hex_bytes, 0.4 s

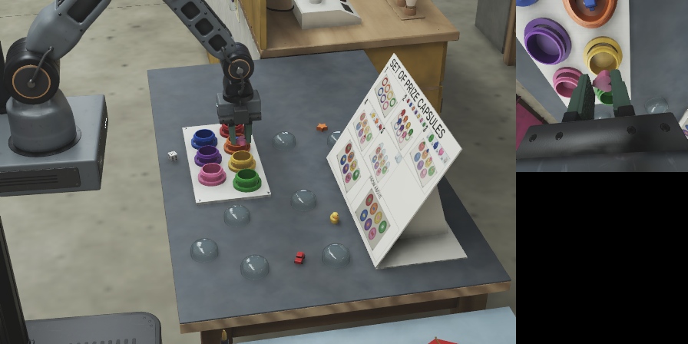R -64 1001 1691, 1 100 0, 99 -1 15, 24. Base. Camera 1084, -1 55 84, 100 2 0

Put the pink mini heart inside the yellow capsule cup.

8058088697FE7F97F7C56800800800
